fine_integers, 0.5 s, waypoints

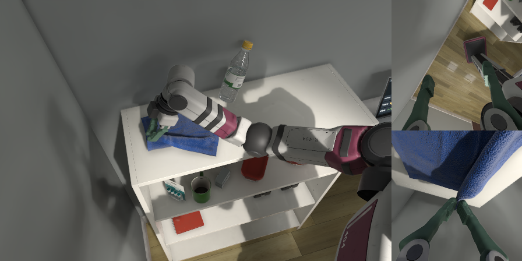R 633 -176 1121, 37 32 -87, -68 73 -2, 3. L 271 287 1315, 0 0 -100, 0 -100 0, 100. Camera 281 205 1802, 29 -53 -80, -90 -43 -4
63327,-17615,112104,-9757,24666,2279,302,27072,28731,131492,-31413,1,-15,10000

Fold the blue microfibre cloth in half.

68524,-23119,110513,-9768,24445,1672,554,27067,28738,131502,-31413,0,0,10000
